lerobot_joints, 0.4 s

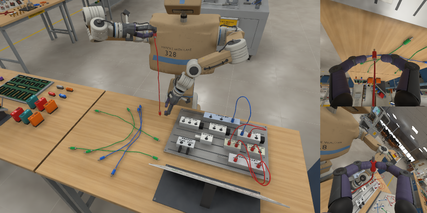R joints 113 33 -67 68 -67 76 112, 356 -91 530, -42 88 -20, 64 44 63, 7, tips 0 -12 129, 0 11 130. L joints 105 2 -113 89 -40 12 10, 392 -54 103, 2 -45 -89, 99 10 -3, 30, tips 0 24 130, 0 -23 131. Torso joints 473. Base. Camera 1178 94 871, -72 -16 -68, -18 98 -4
{"right_j1.pos": 112.6, "right_j2.pos": 32.5, "right_j3.pos": -67.4, "right_j4.pos": 68.4, "right_j5.pos": -67.0, "right_j6.pos": 76.1, "right_j7.pos": 112.5, "right_grip.pos": 5, "right_thumb_x.pos": 0.0, "right_thumb_y.pos": -12.4, "right_thumb_z.pos": 129.1, "right_index_x.pos": 0.0, "right_index_y.pos": 11.1, "right_index_z.pos": 129.7, "left_j1.pos": 104.8, "left_j2.pos": 2.2, "left_j3.pos": -112.8, "left_j4.pos": 89.3, "left_j5.pos": -40.5, "left_j6.pos": 12.1, "left_j7.pos": 9.6, "left_grip.pos": 24, "left_thumb_x.pos": 0.0, "left_thumb_y.pos": 23.7, "left_thumb_z.pos": 129.8, "left_index_x.pos": 0.0, "left_index_y.pos": -23.4, "left_index_z.pos": 130.7, "t1.pos": 473.4, "forward.pos": 0.0, "left.pos": 0.0, "turn_left.pos": 0.0}

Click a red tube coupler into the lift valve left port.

{"right_j1.pos": 112.6, "right_j2.pos": 32.5, "right_j3.pos": -67.3, "right_j4.pos": 68.4, "right_j5.pos": -67.0, "right_j6.pos": 76.0, "right_j7.pos": 112.5, "right_grip.pos": 0, "right_thumb_x.pos": 0.0, "right_thumb_y.pos": 0.7, "right_thumb_z.pos": 121.7, "right_index_x.pos": 0.0, "right_index_y.pos": -11.8, "right_index_z.pos": 110.7, "left_j1.pos": 100.7, "left_j2.pos": -5.0, "left_j3.pos": -113.7, "left_j4.pos": 80.5, "left_j5.pos": -40.0, "left_j6.pos": 11.1, "left_j7.pos": 9.8, "left_grip.pos": 24, "left_thumb_x.pos": 0.0, "left_thumb_y.pos": 23.7, "left_thumb_z.pos": 129.8, "left_index_x.pos": 0.0, "left_index_y.pos": -23.7, "left_index_z.pos": 130.6, "t1.pos": 473.5, "forward.pos": 0.0, "left.pos": 0.1, "turn_left.pos": 0.0}
